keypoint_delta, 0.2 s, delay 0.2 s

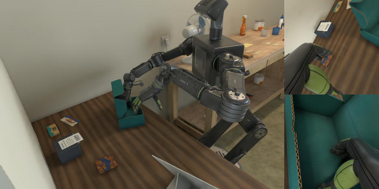R -176 761 1153, 0 100 0, -45 0 -89, 78, tips 16 2 124, 21 94 126, 5 96 124, -13 95 122, -26 93 108. L -22 540 815, 1 100 1, 100 -1 -6, 96, tips 16 13 123, 21 -106 124, 4 -107 125, -12 -107 122, -28 -105 102. Base. Camera 778, -5 49 87, 100 10 0

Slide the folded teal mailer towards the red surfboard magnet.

R470507548511499492495501511t499499500i500500500m499497501r500500500l499503498 L500500500t500500500i500500500m500500500r500500500l500500500 B500500500
